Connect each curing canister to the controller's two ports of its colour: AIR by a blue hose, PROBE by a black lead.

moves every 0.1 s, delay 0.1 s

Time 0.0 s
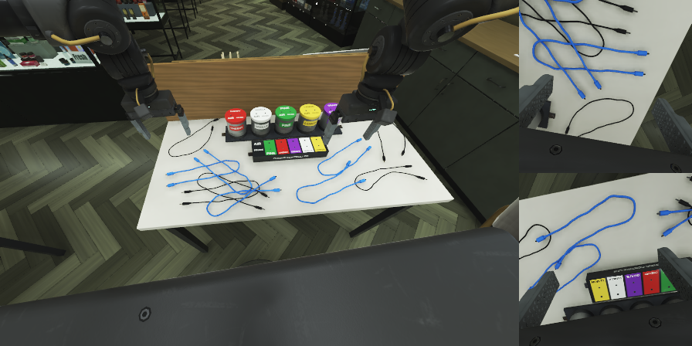C557 R562588337500600500401500485110e608488306 L431595348500600500401500485110e393511302 E492556

hold
R500497500 L500497500
R500490500e500491500 L500490500e500491500
R500481500e500482500 L500481500e500482500
R500475499e500476499 L500475499e500476500
R500474499e500475498 L500474499e500475499
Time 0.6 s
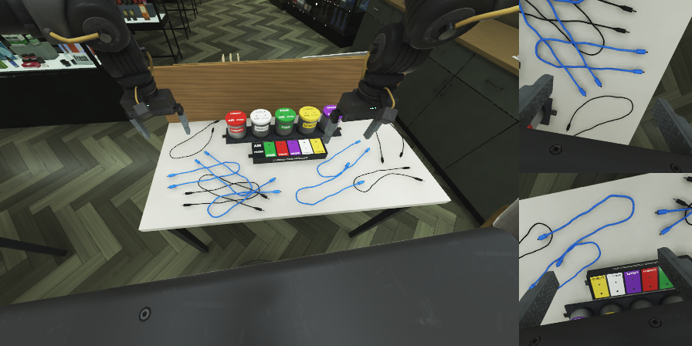C557 R562587337500600500401500485110e608488305 L431594348500600500401500485110e393510301 E492556

R500475499e500476499 L500475499e500476499
R500480500e500479502 L500480500e500479501
R500490500e500486504 L500489500e499486502
L500497501
hold
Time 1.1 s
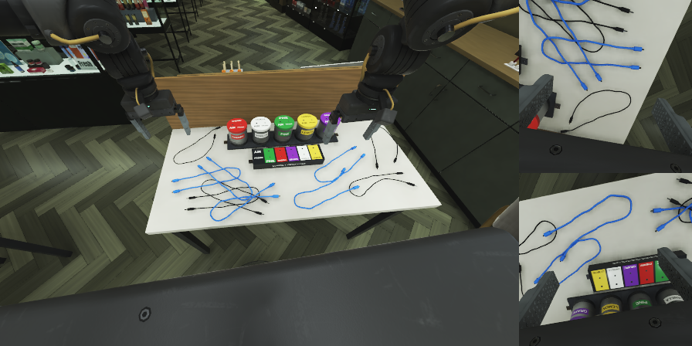C557 R562588337500600500401500485110e608489307 L431595348500600500401500485110e393511302 E492556

hold
hold
hold
B500500499
B500500494
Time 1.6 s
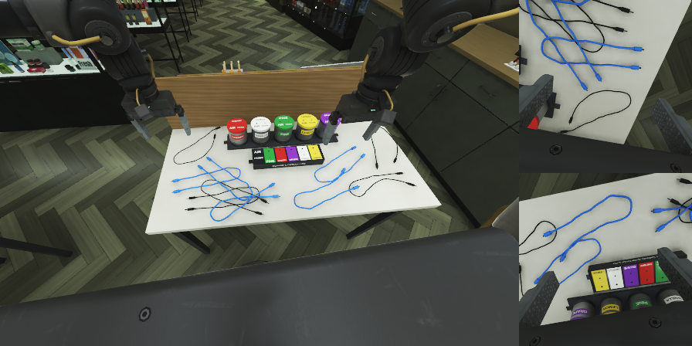C557 R562588337500600500401500485110e608489306 L431595348500600500401500485110e393511302 E492556

B500500484
B500500473
R502500500 L502499500 B500500462
R503500499 L503499500 B500500454
B500500445
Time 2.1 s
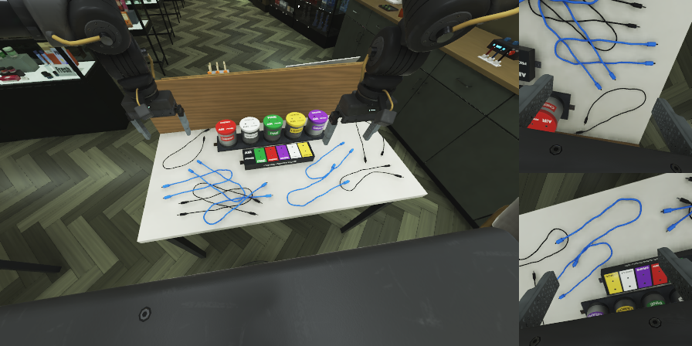C557 R562588337500600500401500485110e609489306 L431595348500600500401500485110e393511302 E492556

B500500438
L501500500 B500500431
R501499499 B500500427
B500500423
B500500419
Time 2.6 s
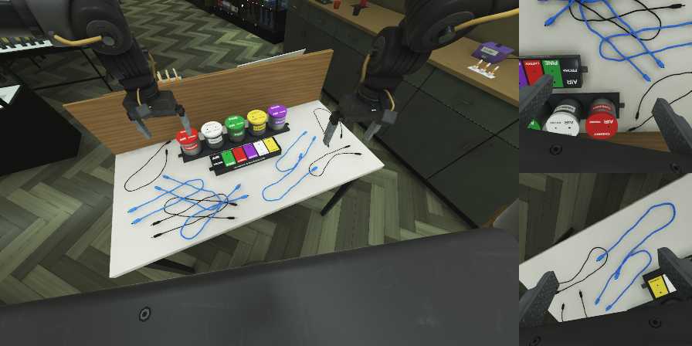C557 R562588337500600500401500485110e609489306 L432595348500600500401500485110e393511302 E492556

B500500418
B500500418
B500500419
B500500420
B500500424
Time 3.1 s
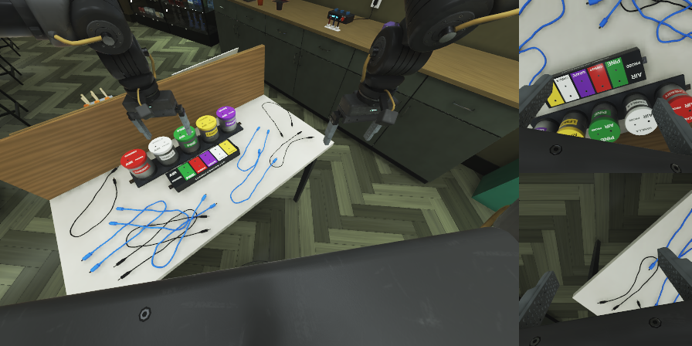C557 R562588337500600500401500485110e609489306 L432595348500600500401500485110e393511302 E492556

B500500430
R500500500 B500500436
B500500442
B500500450
L498500499 B500500459
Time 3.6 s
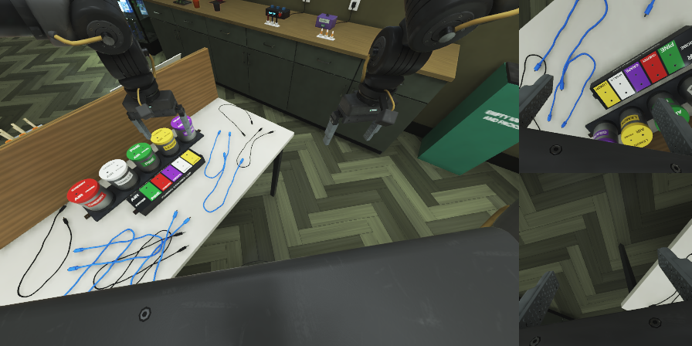C557 R562588337500600500401500485110e609489306 L432595348500600500401500485110e393511302 E492556

B500500469
R498499500 B500500479
B500500489
R497500500 L498500499 B504500497
R498500500 B513500501
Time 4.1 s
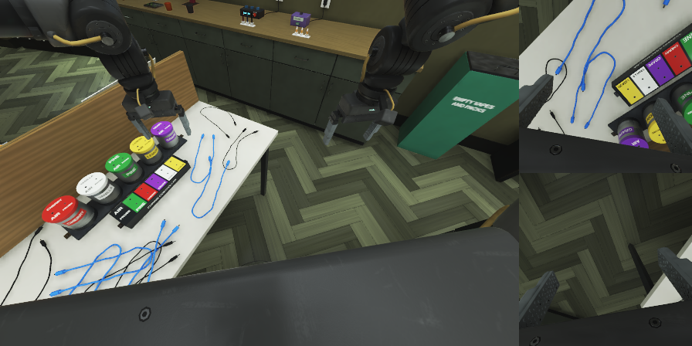C557 R562588337500600500401500485110e608489307 L431595348500600500401500485110e393511302 E492556

B525500501
B537500501
B548500501
B556500501
B562500500
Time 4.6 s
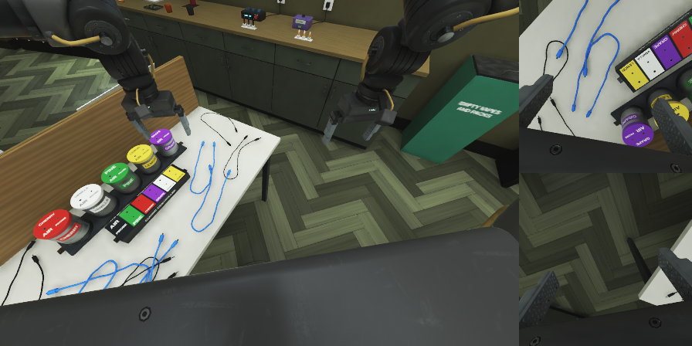C557 R562588337500600500401500485110e608489306 L431595348500600500401500485110e393511302 E492556

B564500500
B562500500
B559500501
B553500501
B546500501
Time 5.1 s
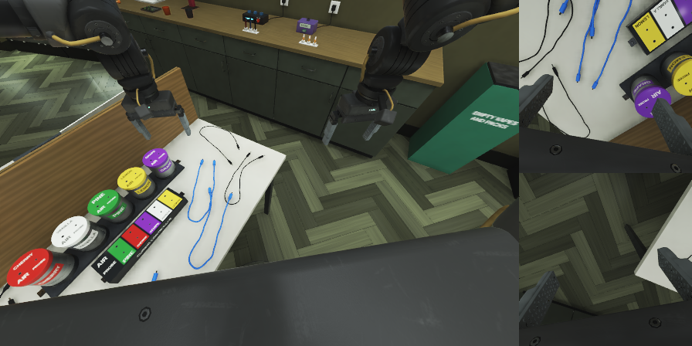C557 R562588337500600500401500485110e608488306 L431595347500600500401500485110e393511301 E492556

B534500500
B522500500
hold
B501500505
B499500514
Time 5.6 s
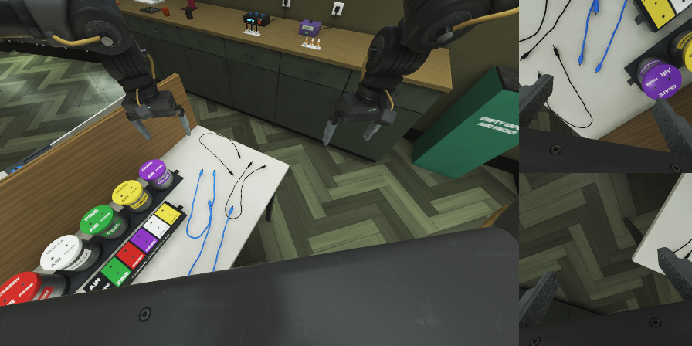C557 R562588337500600500401500485110e608488306 L431595347500600500401500485110e393511301 E492556

B500500526
L497501502 B500500537
R497501504 L496502503 B500500547
B500500555
B500500563
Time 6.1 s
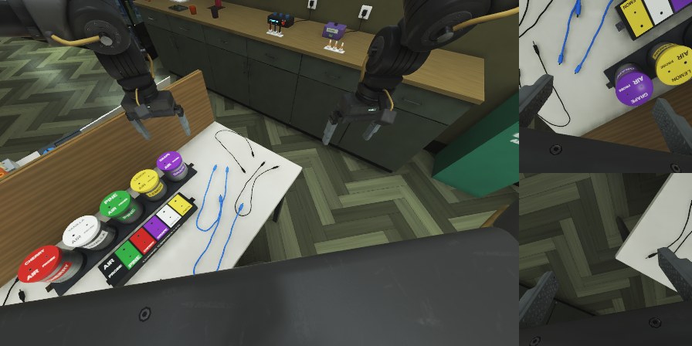C557 R562588337500600500401500485110e608488305 L431595347500600500401500485110e393511301 E492556

R499499497 L499499497 B500500569
B500500575
L499500499 B500500578
R499500501 B500500580
B500500581
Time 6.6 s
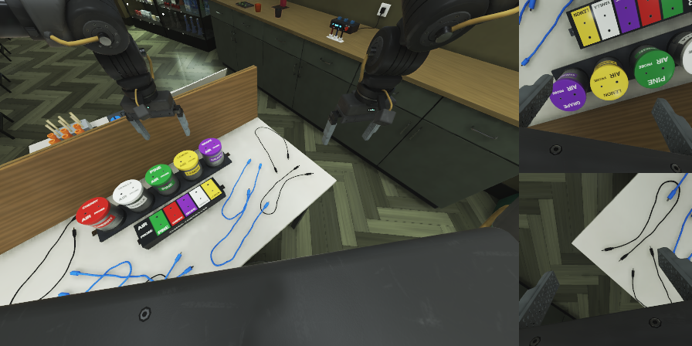C557 R562588338500600500401500485110e608488306 L431595347500600500401500485110e392511301 E492556

B500500581
B500500581
B500500577
B500500572
B500500566
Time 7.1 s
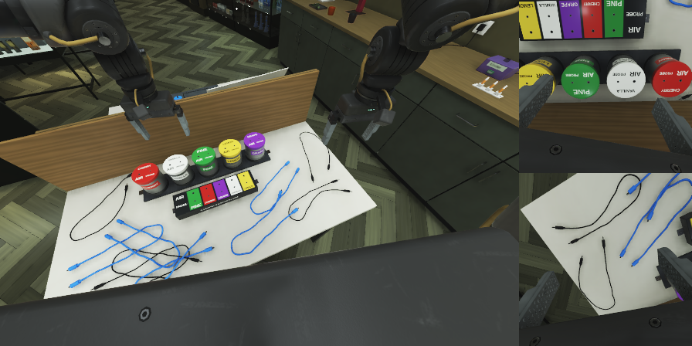C557 R562588338500600500401500485110e608488306 L431595347500600500401500485110e392511301 E492556

L501500500 B500500558
B500500549
B500500541
R502500499 B500500531
L502500501 B500500520
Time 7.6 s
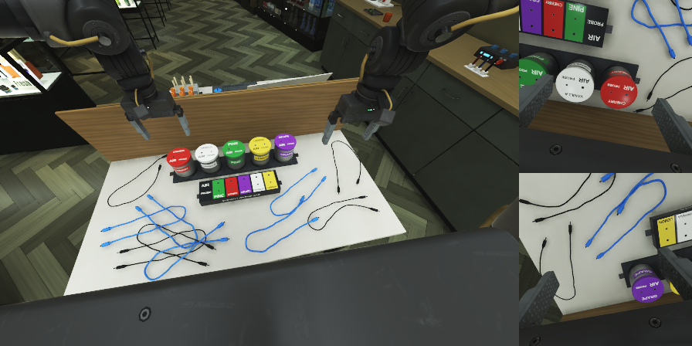C557 R562588338500600500401500485110e608488306 L431595347500600500401500485110e392511302 E492556

B500500509
R502500500
L502499500
hold
hold
